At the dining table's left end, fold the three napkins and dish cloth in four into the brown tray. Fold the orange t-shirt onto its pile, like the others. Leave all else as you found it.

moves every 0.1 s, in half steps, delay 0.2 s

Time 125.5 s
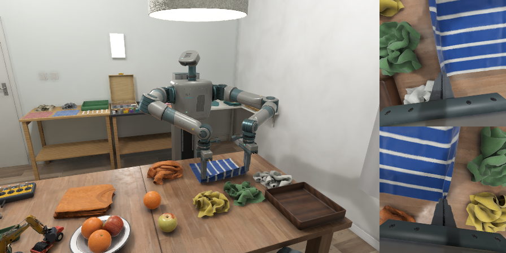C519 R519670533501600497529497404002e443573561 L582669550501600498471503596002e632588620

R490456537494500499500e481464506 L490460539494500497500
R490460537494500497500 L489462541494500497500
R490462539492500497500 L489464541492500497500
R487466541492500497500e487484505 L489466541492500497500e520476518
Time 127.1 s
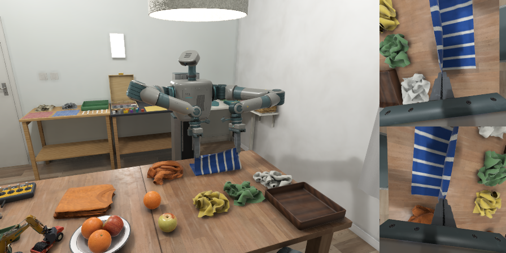C519 R511657562507597476528475407002e430558565 L575657580507597477472525593002e646581633

R487532541490500497500e513528493 L489532541490500497500
R488534539492500497500 L490534539490500497500
R490534537492500497500 L490536537492500497500
R490536535492500497500 L490536535492500497500
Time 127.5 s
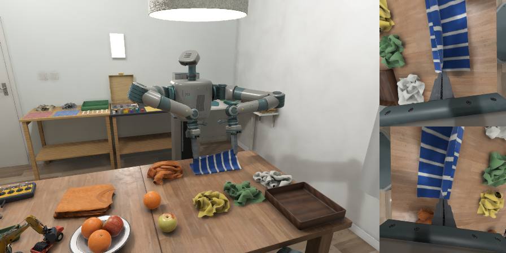C519 R509664570509595470528468409002e431563564 L573663588509595469472532591002e647586634

R490536535490500497500 L490536535492500497500
R490534531490500497500 L492532531492500497500e494528497
R491532529492500497500 L492532531492500497500
R493528527492500497500 L493528527492500497500
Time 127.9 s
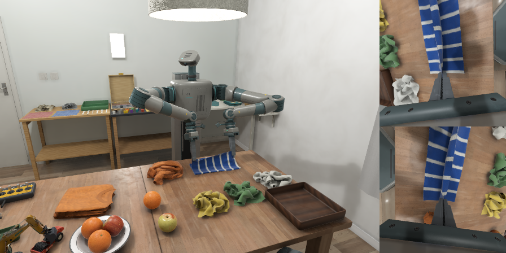C519 R508670575510593465527464411002e434570562 L572669593510593465473536589002e646592634

R493526525 L495528528492500497500
R493524525494500499500 L495524524
R493524523494500499500 L495522524494500497500
R494520521494500499500 L496520520494500497500
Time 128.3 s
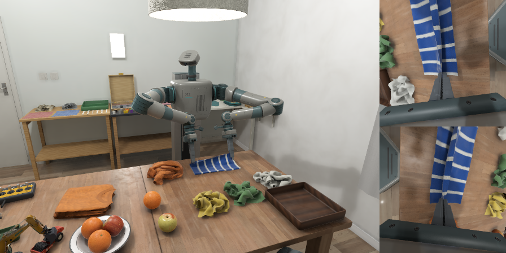C519 R506676580512591461527460413002e437577561 L571675598512591461473541587002e645598633

R496518520494500497500 L496516520494500497500
L496510514496500500500
hold
hold
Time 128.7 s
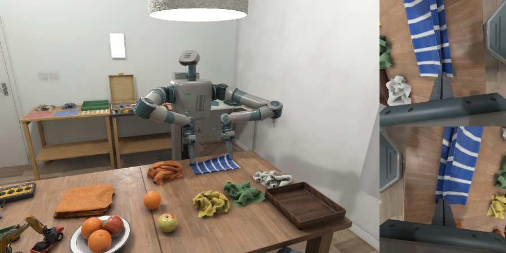C519 R506679583513590458526456414002e439583561 L570678601513590458474544586002e644602633

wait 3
R498500502
R496500502
hold
hold
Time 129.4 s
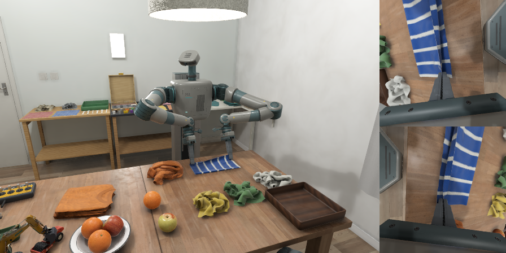C519 R505679583513590458526456414002e439583561 L570679602513590458474544586002e644602634

hold
R500498500502500502510 L500500500502500500510
R500496498504500502518 L500500500504500500518
R500496498506500503500 L500498500506500501500
R500496500506500501510 L500498502508500501510
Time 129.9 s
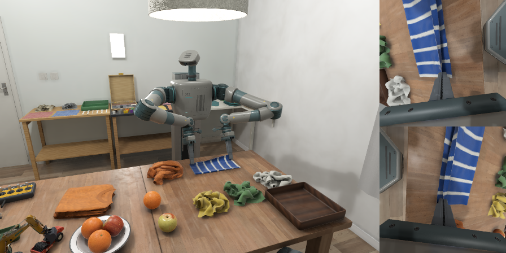C519 R505679583512590459527457414018e439582561 L570679602512590459474543586018e644602634

R500498502508500501500 L500498502508500503500
R500500504508500503500 L500500504510500503500
R497502510517500506500 L497502510517500506500
R496504518527500509504e492470503 L496506518527500507504
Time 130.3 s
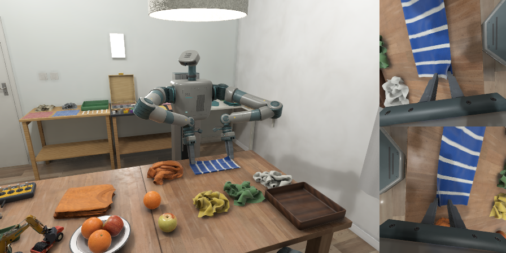C519 R505679583511592463527461412030e437581561 L570679602511592463473539588030e645600634

R494506521535500510500 L493508523533500510500
R491506527537500510500 L491508529535500512500
R490504531531500510500 L488504533529500511500
R490500533521500506500 L488500535523500509500
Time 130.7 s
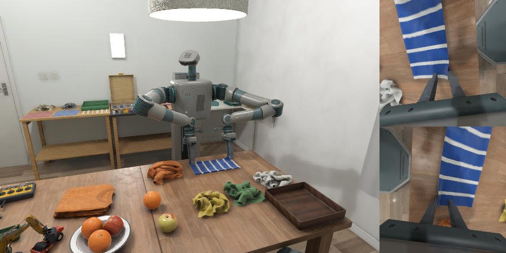C519 R505680586506597478529477407034e435576562 L569680604507597478472523593034e646598635

R490500537515500506500 L486500539517500506500
R488500539516500504500 L487500541516500504500e496496496
R490500535516500504500 L488500537514500504500
R491498527514500504505 L491496529514500504505
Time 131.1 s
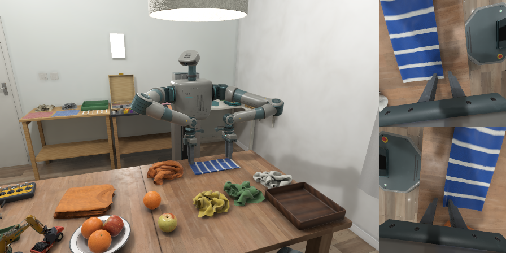C519 R503681591502600492529491405034e435575562 L567681610502600492471508595034e646597635

R494488515510500503500 L494488517510500503500
R495476506504500502505 L499476508506500503505
R496454498 L502456500
R495436493500500500506 L504436496500500500506
